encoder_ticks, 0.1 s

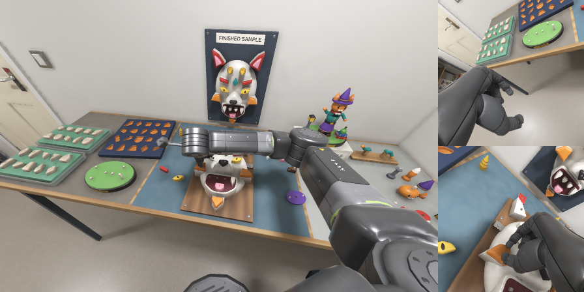R joints 76 30 -79 108 40 -103 96, 494 -113 88, 0 0 -100, 90 -45 0, 2, tips 15 34 125, 16 59 126, 6 44 74, -10 41 66, -22 39 59. L joints 86 118 -65 137 93 -67 23, 273 419 224, 0 0 -100, -100 0 0, 24, tips 15 -20 124, 15 -74 125, 6 -44 74, -10 -40 66, -21 -39 59. Torso joints 294. Base. Camera 89 -28 551, 69 -27 -68, -35 -94 1
2910,2387,1145,3279,2504,876,3143,2,15,34,125,16,59,126,6,44,74,-10,41,66,-22,39,59,3027,3388,1308,3602,3103,1290,2305,24,15,-20,124,15,-74,125,6,-44,74,-10,-40,66,-21,-39,59,294,0,0,2048

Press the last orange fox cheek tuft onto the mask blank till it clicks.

2904,2388,1142,3277,2498,881,3145,0,15,39,125,17,53,126,6,44,74,-10,41,65,-21,40,59,3027,3388,1308,3602,3103,1290,2306,24,15,-19,124,16,-74,125,6,-44,75,-10,-40,65,-21,-39,59,294,0,0,2048
